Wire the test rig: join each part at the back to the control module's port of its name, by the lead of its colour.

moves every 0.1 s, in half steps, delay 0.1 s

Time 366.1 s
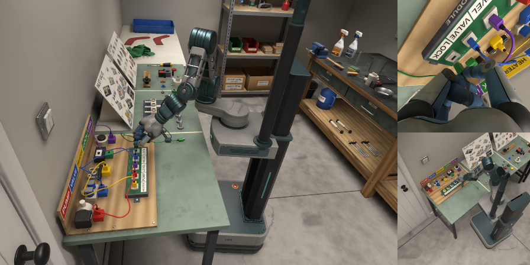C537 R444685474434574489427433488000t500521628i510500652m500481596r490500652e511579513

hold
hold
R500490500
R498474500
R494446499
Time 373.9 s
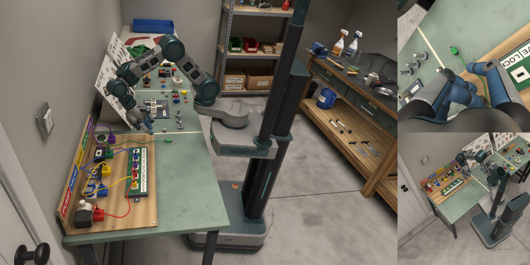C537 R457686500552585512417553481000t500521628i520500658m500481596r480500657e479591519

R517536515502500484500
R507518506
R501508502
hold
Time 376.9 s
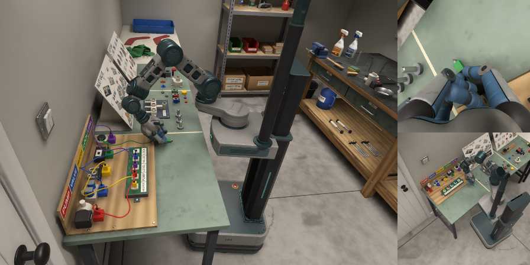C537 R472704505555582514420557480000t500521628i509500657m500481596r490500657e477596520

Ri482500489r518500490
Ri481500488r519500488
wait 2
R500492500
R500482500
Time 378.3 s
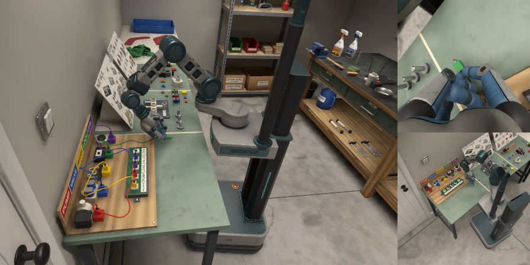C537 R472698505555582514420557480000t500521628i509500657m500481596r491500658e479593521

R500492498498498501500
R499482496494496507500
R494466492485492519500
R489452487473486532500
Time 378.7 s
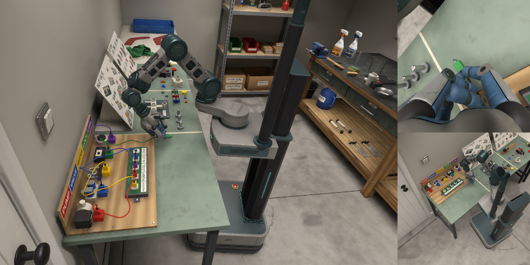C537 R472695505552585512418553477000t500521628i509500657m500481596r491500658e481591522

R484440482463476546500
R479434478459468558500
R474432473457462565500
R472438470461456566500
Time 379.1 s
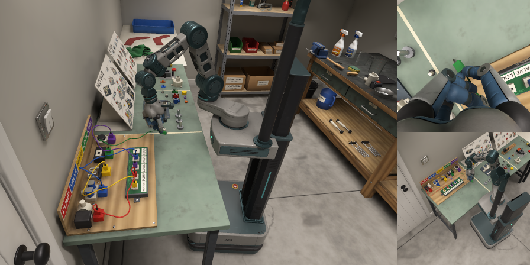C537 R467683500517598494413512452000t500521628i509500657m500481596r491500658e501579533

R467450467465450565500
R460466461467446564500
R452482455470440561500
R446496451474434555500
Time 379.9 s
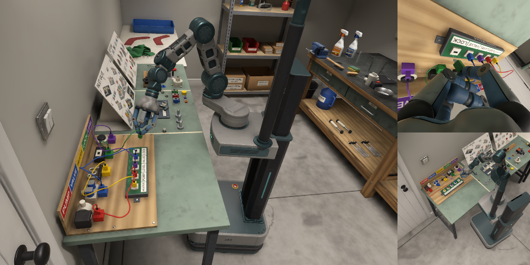C537 R448675481481577439499438422000t500521628i509500657m500481596r491500657e510577546

R471542484470454478500i494500495r506500495
R484540492476472480500
R495528497485486486500r508500494
R498516500i491500493r511500492
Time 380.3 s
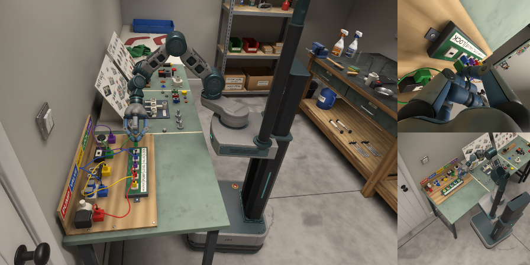C537 R443682477510565424511424436000t500521628i509500656m500481596r491500656e482594546

R500508500i487500491r515500490
Ri484500489r517500489
hold
Ri494500498r505500499
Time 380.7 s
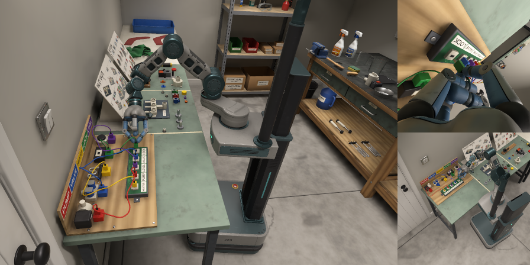C537 R443684477512563423510422438000t500521628i510500656m500481596r491500655e478598547

Ri490500497r508500498
R500502500i489500498r511500497
R500506500500500502500r514500494
R500510500i485500493r517500491
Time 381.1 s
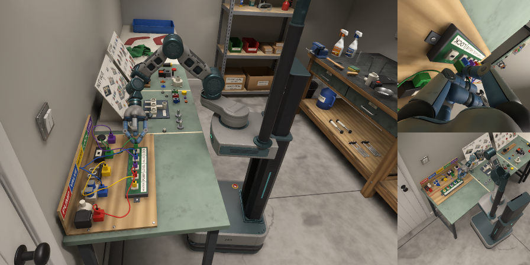C537 R443684477512563423511422438000t500521628i509500658m500481596r491500658e478598547

R500514500i483500489r517500489
R500516500
R500516500
R500516498502500500500i496500496r504500496
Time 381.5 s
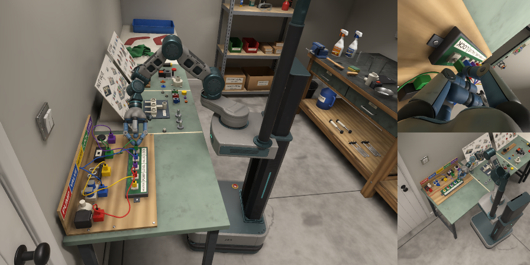C537 R443687476511563423511422438000t500521628i509500658m500481596r492500657e477599546

R499522498r504500496
R501526496i495500495r505500495
R501528496i491500493r508500493
R499528496i487500492r512500493
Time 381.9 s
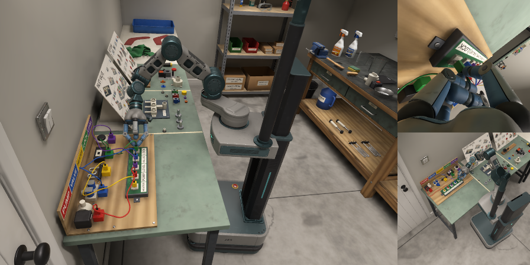C537 R443689476511563423512422438000t500521628i509500655m500481596r491500655e476601546

R499522496i484500491r515500492
R501522496
hold
R500518498
R500510500
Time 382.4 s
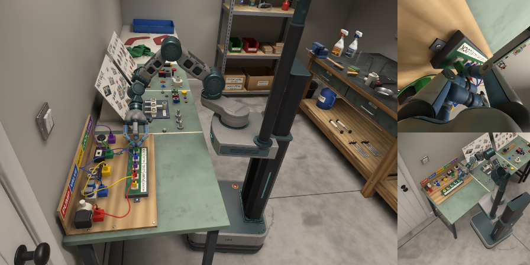C537 R443689476511563423512422439000t500521628i509500655m500481596r491500655e476601546

R500506502
hold
hold
Ri509500500r491500500
hold
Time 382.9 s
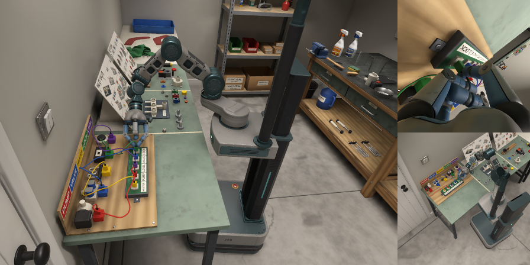C537 R443689476511563423511423438000t500521628i509500656m500481596r491500656e476600546

Ri509500500r491500500
Ri509500499r491500499
Ri509500499r491500499
Ri505500501r495500501
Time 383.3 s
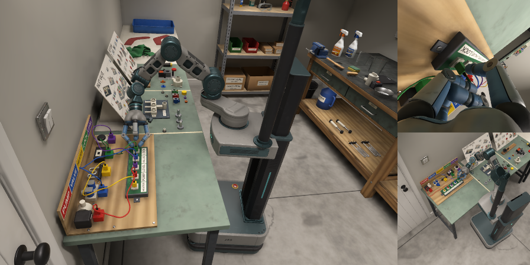C537 R443690477511564424511423437000t500521628i518500655m500481596r482500655e476601546

Ri501500502r499500502
Ri498500503r502500503
Rr503500502
Ri498500501
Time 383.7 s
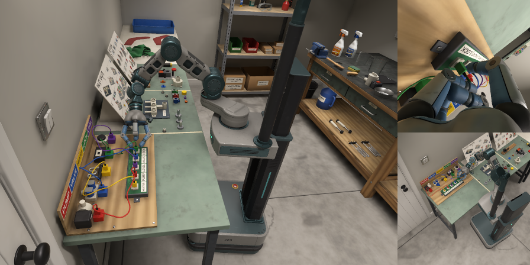C537 R443690477511564424511423437000t500521628i522500656m500481596r478500656e476601546

hold
hold
R499496504
R499490512
R496476526
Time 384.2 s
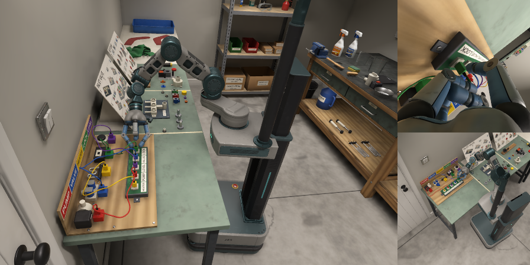C537 R443690477511564424511423437000t500521628i520500657m500481596r480500657e476600546

R495460536
R494438540
R496418540
R497398530
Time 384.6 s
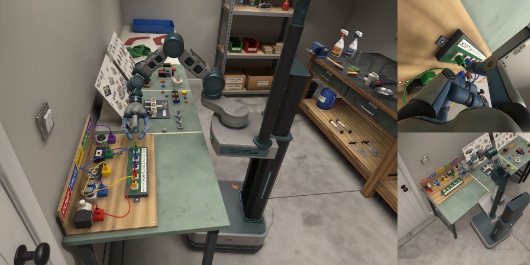C537 R442681483511564424511423437000t500521628i520500657m500481596r480500657e480597551

R501386519
R516384510e547464510
R533388506
R560398509
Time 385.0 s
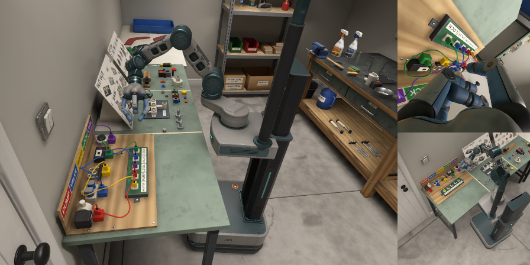C537 R442659488511564424511423437000t500521628i520500657m500481596r480500657e489588554

R578410511
R584426511
R578440511
R560460507
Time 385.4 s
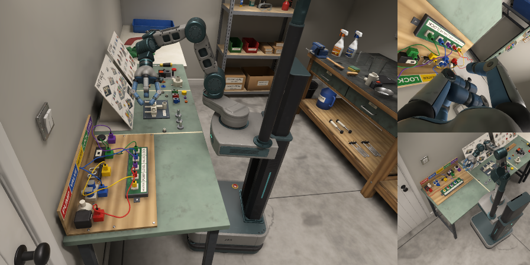C537 R457639491510564424511423437000t500521628i520500657m500481596r480500657e506579556

R538476505
R518490502
hold
hold
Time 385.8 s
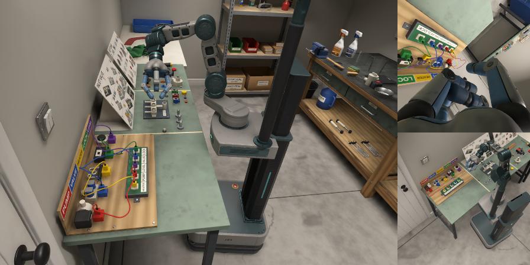C537 R466633492511564424511423437000t500521628i520500657m500481596r480500657e515576557

hold
R500500508500504500500
R501500519500512500500
R504498534500522500500
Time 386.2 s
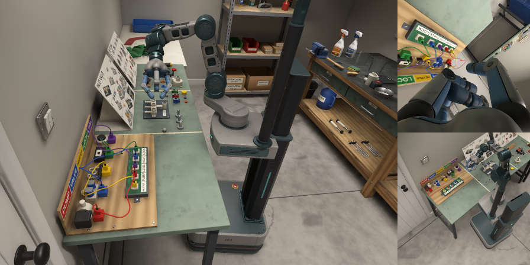C537 R466633493510564424510423437000t500521628i520500657m500481596r480500657e515576557

R503498546502530500500
R503500552500534500500
R504500550500534500500
R503500538500526500500
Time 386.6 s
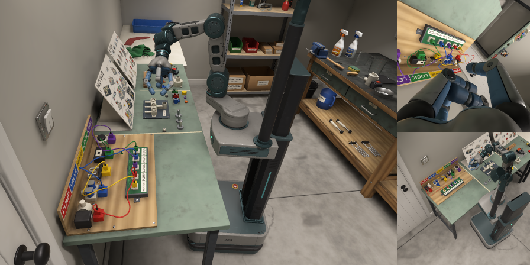C537 R466633503493564423496423437000t500521628i520500657m500481596r480500657e531574561

R500500525500516500500
R499500512500508500500
hold
hold
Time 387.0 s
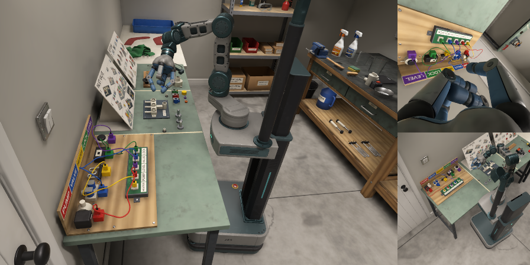C537 R466633507485563424489423437000t500521628i520500657m500481596r480500657e535574561

hold
hold
hold
hold
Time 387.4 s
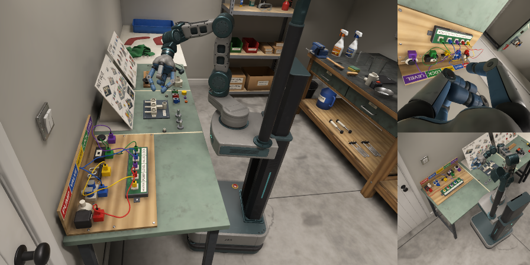C537 R466633507484564424489423437000t500521628i520500657m500481596r480500657e536574561

hold
hold
hold
hold
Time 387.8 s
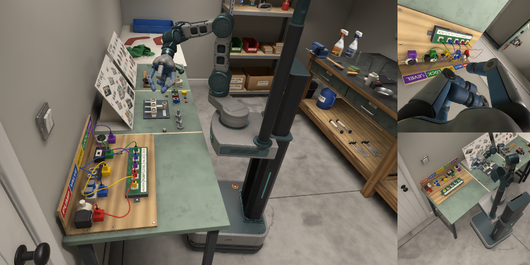C537 R466633507484564424489423437000t500521628i520500657m500481596r480500657e536574561

done
